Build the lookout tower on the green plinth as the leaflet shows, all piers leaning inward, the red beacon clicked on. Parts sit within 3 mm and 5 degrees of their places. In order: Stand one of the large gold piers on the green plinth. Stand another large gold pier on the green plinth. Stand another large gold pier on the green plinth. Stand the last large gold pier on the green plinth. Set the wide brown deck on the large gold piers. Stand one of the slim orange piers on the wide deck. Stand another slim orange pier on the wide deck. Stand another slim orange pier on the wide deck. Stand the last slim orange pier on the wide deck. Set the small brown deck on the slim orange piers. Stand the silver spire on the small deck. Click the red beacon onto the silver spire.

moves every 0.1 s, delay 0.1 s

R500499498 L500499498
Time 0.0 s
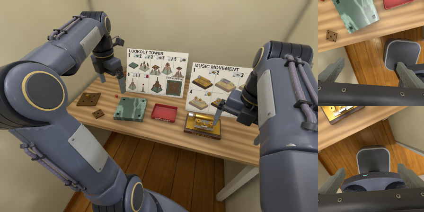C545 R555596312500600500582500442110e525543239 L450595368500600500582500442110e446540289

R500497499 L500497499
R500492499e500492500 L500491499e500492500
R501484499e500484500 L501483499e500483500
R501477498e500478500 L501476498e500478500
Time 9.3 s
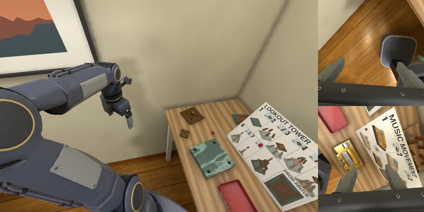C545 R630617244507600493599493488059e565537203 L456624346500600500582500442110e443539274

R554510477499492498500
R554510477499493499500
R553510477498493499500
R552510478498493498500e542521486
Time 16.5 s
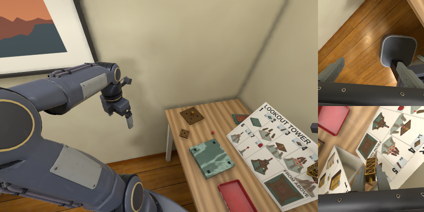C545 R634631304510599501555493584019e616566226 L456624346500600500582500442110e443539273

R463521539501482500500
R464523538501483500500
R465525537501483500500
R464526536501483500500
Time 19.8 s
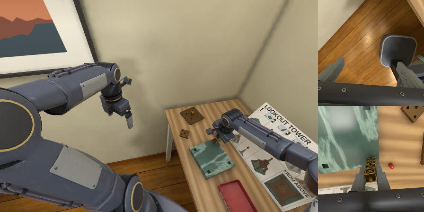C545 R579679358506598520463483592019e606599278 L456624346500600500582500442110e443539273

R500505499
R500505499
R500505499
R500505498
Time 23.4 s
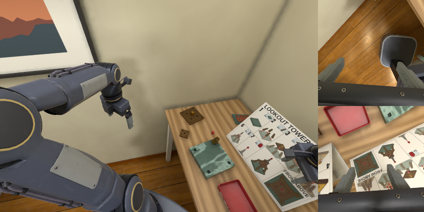C545 R624641297508599511511488599065e615564214 L456624346500600500582500442110e443539273

R535482455497514500500
R534483457498514500500
R535484456498515500500e484490476
R534484457498514500500e487493480
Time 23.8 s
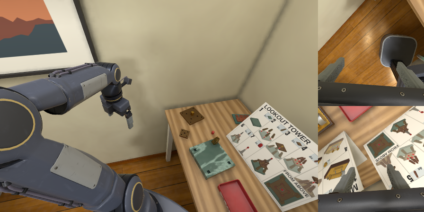C545 R638634279509599506531491595065e608558203 L456624346500600500582500442110e443539274

R534485457498514500500
R534486459498514500500
R536489458498514499500
R539491458498514499500
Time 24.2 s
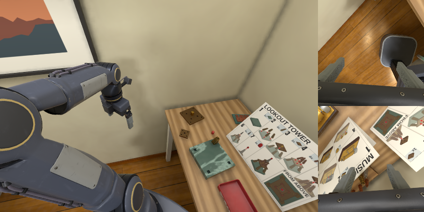C545 R653629262510599502549493587065e604556197 L456624346500600500582500442110e443539274

R541495458498515499500
R542499460499515499500e510511493
R540507459499515499500
R538513457498514498500
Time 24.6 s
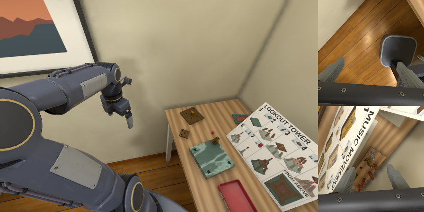C545 R670628245511599498566494575065e606559194 L456624346500600500582500442110e443539274

R533519456498514498500
R528522456498514498500
R524525454499515498500
R521527454499515498500
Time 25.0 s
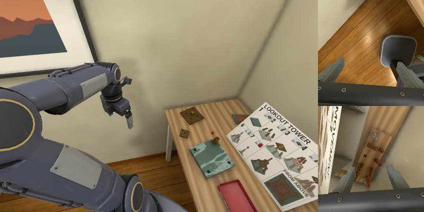C545 R683637227512599493580495560065e610564191 L456624346500600500582500442110e443539274

R519530452498515498500e508516486
R517530454498514497500
R516531455499514497500
R515531456499514497500
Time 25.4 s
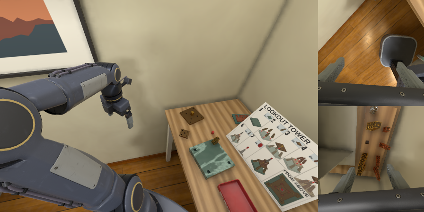C545 R691650208513599489590493542065e613571186 L456624346500600500582500442110e443539274

R513531457499513497500
R511532458499513497500
R507531464499512497500
R504529471499511498500
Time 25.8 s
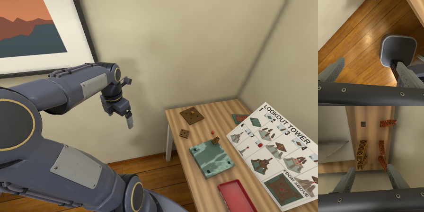C545 R696664192514598485596490525065e616578182 L456624346500600500582500442110e443539274

R500523481499507498500
R498515491
R497507498
R498501500500500500500
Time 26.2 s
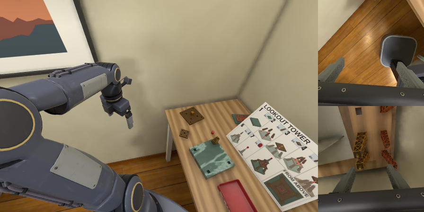C545 R696671186514598484598489519065e618581181 L456624346500600500582500442110e443539274

hold
R499499500
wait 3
R498499501
hold
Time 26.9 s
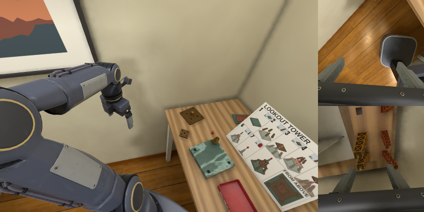C545 R695671187514598484598489519065e618581181 L456624346500600500582500442110e443539274

hold
hold
R496509497
R494520494e501509493
R492527492e502512492
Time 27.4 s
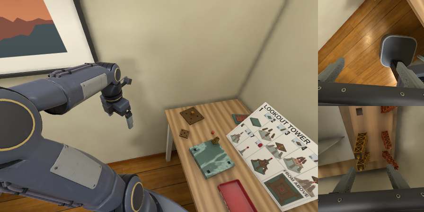C545 R695674186514598484598489519065e618583180 L456624346500600500582500442110e443539274

R493526493e502511493
R494521495e502509496
R495513496e501506497
R497506498
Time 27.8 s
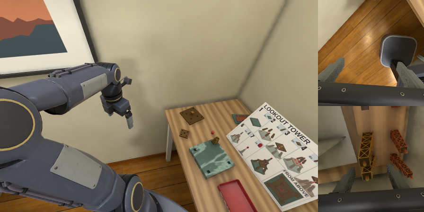C545 R692684184514598484598489519065e619587178 L456624346500600500582500442110e443539274

hold
hold
R499499500500500500460
R499499500500500500460
R499499500500500500460
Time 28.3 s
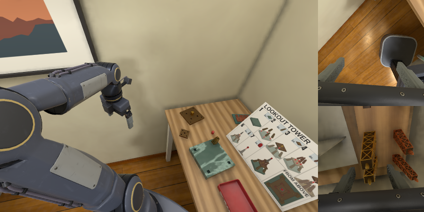C545 R692685183514598484598489519065e619587178 L456624346500600500582500442110e443539274

R499498500500500500460
R499498500500500500460
R499499500500500499465
hold
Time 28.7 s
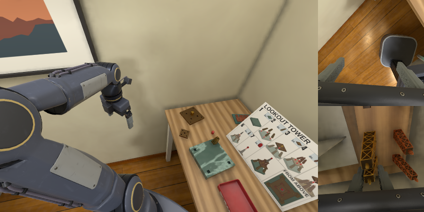C545 R692685183514598484598489519025e619587178 L456624346500600500582500442110e443539274

hold
hold
hold
hold
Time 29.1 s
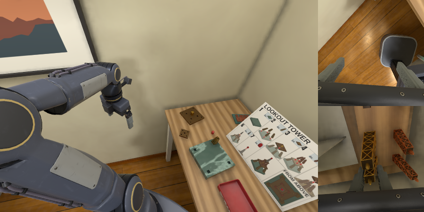C545 R692685183515597484597488519020e618586178 L456624346500600500582500442110e443539274

hold
R498498499
R498490499
R499480500499501501500
R501470501500502501500
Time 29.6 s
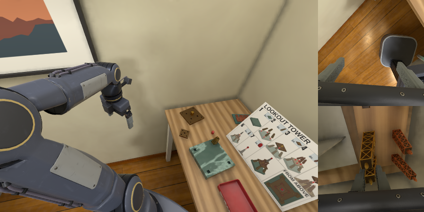C545 R692683183515598484597488519020e617584178 L456624346500600500582500442110e443539274

R504466501500504500500
R507464502500505500500
R508464506500506500500
R505462511501506500500
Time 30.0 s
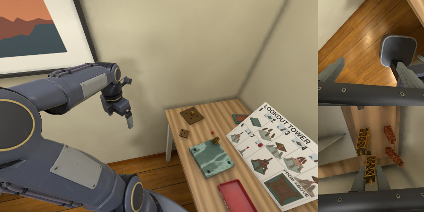C545 R694669184513598483598489514020e616580181 L456624346500600500582500442110e443539274

R503457517501507500500e497486510
R497454523501508500500e495483511
R491453529501509500500e492479514
R485455532500509500500e489477515
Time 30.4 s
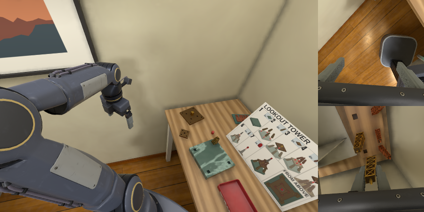C545 R695652191511598483599489503020e614572186 L456624346500600500582500442110e443539274

R481455535500510500500
R478457537501510500500
R476460537501510501500
R474463537501509501500
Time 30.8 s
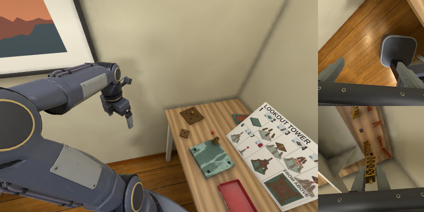C545 R687635206509598482599489489020e608562192 L456624346500600500582500442110e443539274

R472464538500509500500
R470466538500509500500
R468468539500510500500
R468472538500510501500
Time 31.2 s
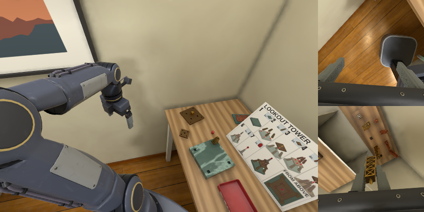C545 R676620222507598481596489476020e602555197 L456624346500600500582500442110e443539274

R466475540501509501500e490490508
R462480541501509500500e490491507
R460486539500509500500
R458495538500509500500
